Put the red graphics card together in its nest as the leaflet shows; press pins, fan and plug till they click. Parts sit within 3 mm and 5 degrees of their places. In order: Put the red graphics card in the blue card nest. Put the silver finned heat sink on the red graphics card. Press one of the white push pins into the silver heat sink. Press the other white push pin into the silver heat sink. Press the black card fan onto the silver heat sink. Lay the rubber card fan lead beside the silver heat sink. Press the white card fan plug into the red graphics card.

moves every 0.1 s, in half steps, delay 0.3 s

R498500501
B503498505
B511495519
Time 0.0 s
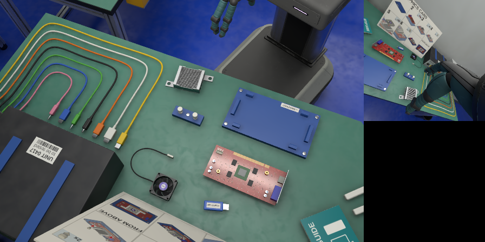C564 R516641375500600500433500426081t513490603i518589604m503590605e567579465

B521490536
B530487550
B535484560
B538483565
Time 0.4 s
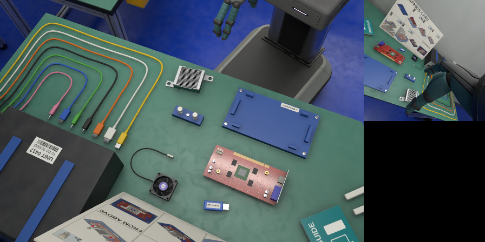C564 R518641372500600500436500423081t513490603i518589604m503590605e565579464

B537484563
B532486555
B524489541
B514493524
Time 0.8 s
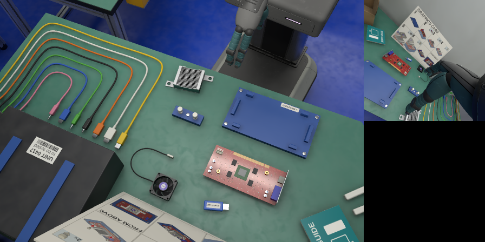C564 R522641354500600500453500412081t513490603i518589604m503590605e550579453

hold
hold
hold
hold
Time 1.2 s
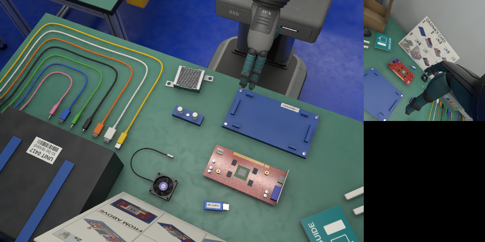C564 R525641347500600500460500408081t513490603i518589604m503590605e545579448

hold
hold
hold
Ri501500500m501500500
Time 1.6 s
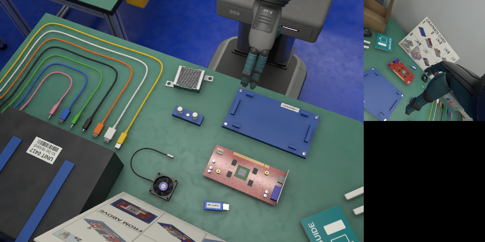C564 R526641347500600500460500408081t513490603i519589604m504590605e545579448

Ri502500500m502500500
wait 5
R498506486
R496514472
R493524450
R492532431
R491542415
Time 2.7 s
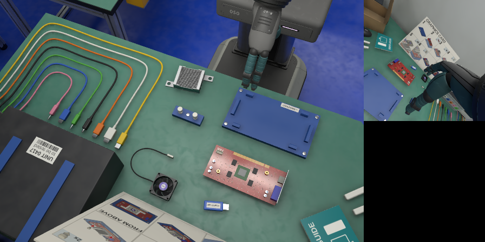C564 R525642345500600500460500408081t513490603i520589604m505590605e544579446

R491548402
R490550399
R490550399498502501500
R491544409
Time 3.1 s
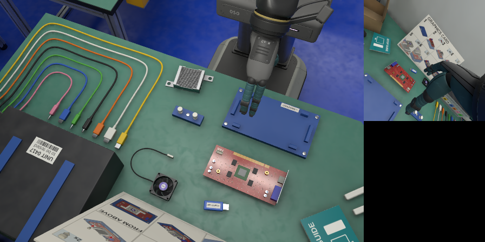C564 R524648332500600501460501408081t513490603i520589604m505590605e539581432

R493538421
R493528442
R494520460
R496510478
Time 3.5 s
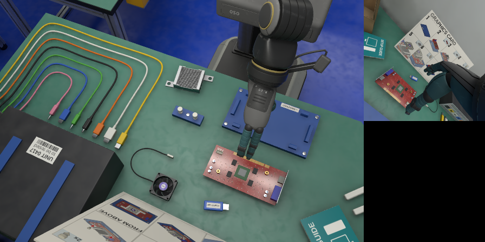C564 R523657315500600501459501409081t513490603i520589604m505590605e535588415

hold
hold
hold
hold
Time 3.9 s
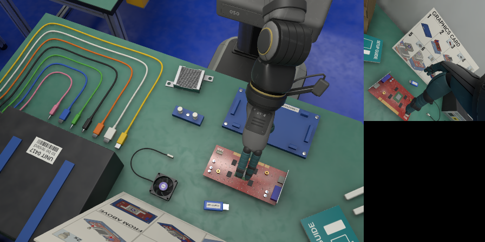C564 R522659310500600500459500409081t513490603i520589604m505590605e534591410

R500506500e500508500
R500520500e500522500
R500538500e500538500
R498552501e499548498
R498562501e499552498
R498558501e499552498
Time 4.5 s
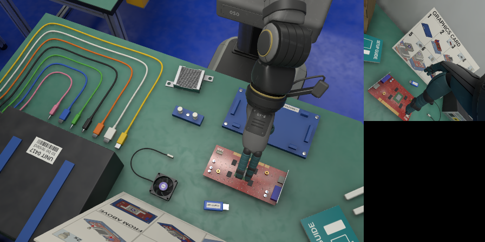C564 R522661310500600500459500409081t513490603i520589604m505590605e534592410

R498552501e500552500
R498550501e500552500
R498550501e500552500
R498550501e500552500
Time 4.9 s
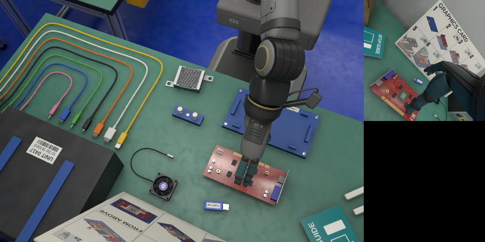C564 R522672310500600500459500409081t513490603i520589604m505590605e534603410

R500550500e500552500
R500550500e500552500
R500546500e500550500
R498538501e499548502
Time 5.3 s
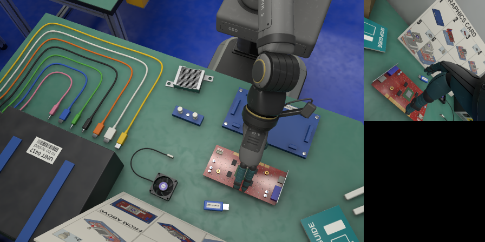C564 R522680310500600500459500409081t513490603i520589604m505590605e534610410

Re499532504
hold
hold
hold
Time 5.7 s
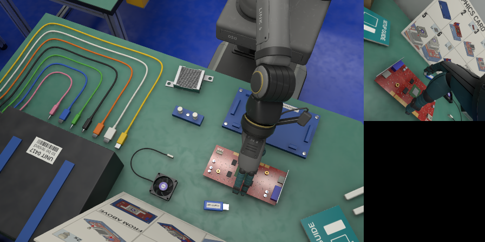C564 R522689310500600500459500409081t513490603i520589604m505590605e534621410

R501514502
R501526502501500498500
R501532502
R499530502
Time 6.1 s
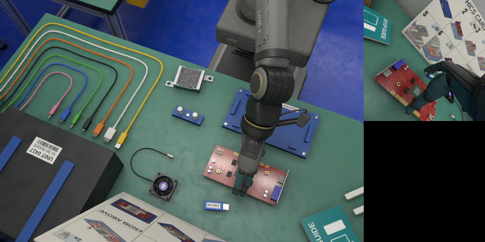C564 R522689310500600500459500409081t513490603i520589604m505590605e534621410

R499526502
R500524500
hold
hold
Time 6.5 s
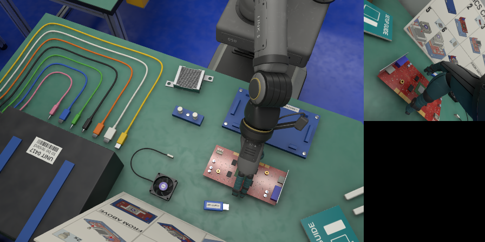C564 R522694310501600500459501409081t513490603i520589604m505590605e533622409

hold
R498500501t500502501i500495501m500497500
Rt500508501i500489501m500492500
Rt500512501i500488501m500488500
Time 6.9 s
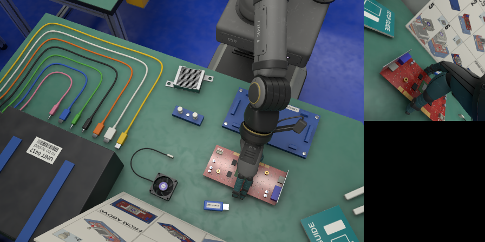C564 R523697310501600500459501409081t513490603i520589604m505590605e534622408

Rt500509501i501500500m500498500
Rt500508503i500498501m500500501
Rt501516504i499493502m500497501
Rt501519502i499487502m500490500
hold
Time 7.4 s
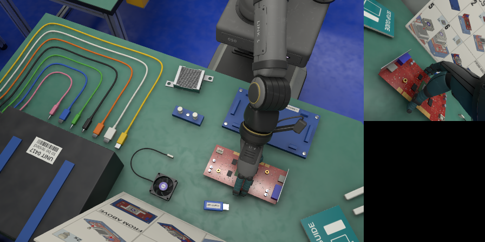C564 R522697310501600500459501409078t513494604i520584605m505584605e534622408

Rt501520502i499486501m500489499
Rm500490500
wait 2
R499484502
R502470508
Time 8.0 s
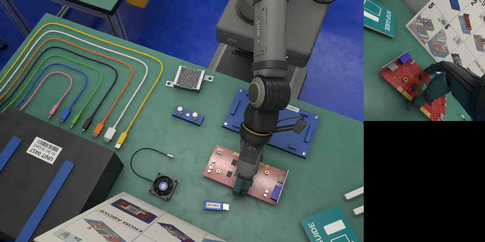C564 R522697310501600500459501409075t513495605i520582605m505583605e533622408

R511460524
R523462547
R540474576
R551486598
R558494610
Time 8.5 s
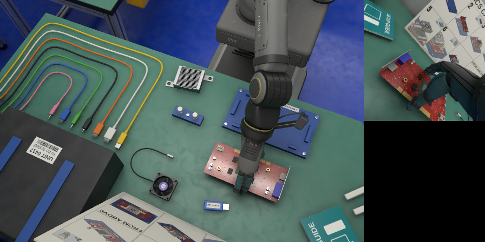C564 R524692312501600500459500409075t513495605i520582605m505583605e535619413

R559498612
R552504601
R543510585
R528516556
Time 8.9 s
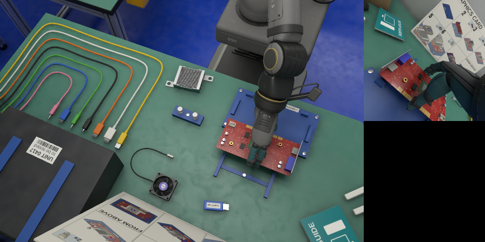C564 R533690329500600500459500409075t513495605i520582605m505582605e540612428

R516518531
R505514511
hold
R500502500
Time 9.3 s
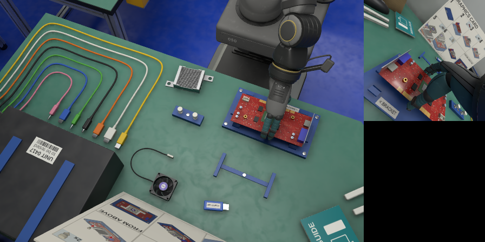C564 R540692343500600500459500409075t513495605i520582605m505582605e543610438

hold
hold
R498504499502502499500
R497508497
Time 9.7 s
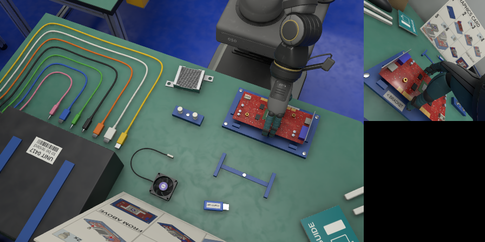C564 R540693343501600500459501409075t513495605i520582605m505582605e543610437

R497510497
R499510498t500515502i500491501m500493500
Rt500505501i500497501m500498500
Rt500499500i500501500m500501500
Rt500499500i500501500m500502500
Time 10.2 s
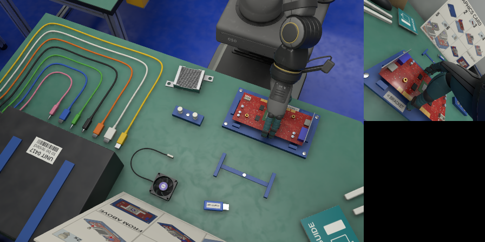C564 R540694343501600501458501409075t513495605i520582605m505582605e543610436

R498500499t500499500i500502500m500502500
Rt500499500i500502500m500503500
Rt500498499i500503500m500504500
R498500501t500499500m500504500
